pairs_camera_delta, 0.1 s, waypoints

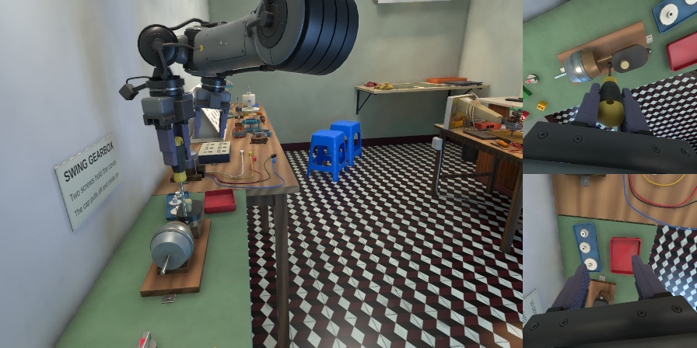R -152 -122 924, -14 93 35, 94 1 35, 62. L -172 -36 646, 6 94 35, 45 -34 83, 31. Base. Camera 409, -4 -94 -35

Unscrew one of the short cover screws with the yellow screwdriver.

R: position x=+0 y=+0 z=-1 rotation rx=-0.1 ry=+1.8 rz=-0.6 | L: position x=+0 y=-4 z=-2 rotation rx=+0.1 ry=+0.2 rz=+0.0 grip=-30 | base forward=+0 left=+0 turn_left=+0.0
